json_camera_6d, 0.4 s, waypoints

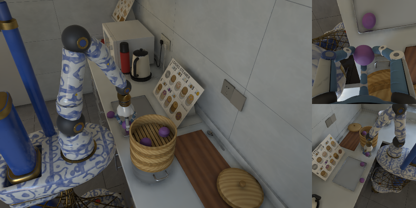R -158 109 1191, -3 75 66, 96 21 -20, 47, tips 0 -32 146, 27 15 146, -27 15 146. Base. Camera 968, 3 -78 -62
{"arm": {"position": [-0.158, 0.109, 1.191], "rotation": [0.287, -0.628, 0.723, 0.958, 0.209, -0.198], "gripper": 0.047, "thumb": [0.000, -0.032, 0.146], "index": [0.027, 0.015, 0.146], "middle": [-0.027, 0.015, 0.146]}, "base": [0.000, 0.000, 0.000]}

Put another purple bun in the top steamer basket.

{"arm": {"position": [-0.121, 0.014, 1.082], "rotation": [0.364, -0.661, 0.656, 0.930, 0.289, -0.226], "gripper": 0.032, "thumb": [0.000, -0.029, 0.145], "index": [0.022, 0.013, 0.144], "middle": [-0.021, 0.013, 0.144]}, "base": [0.000, 0.000, 0.000]}
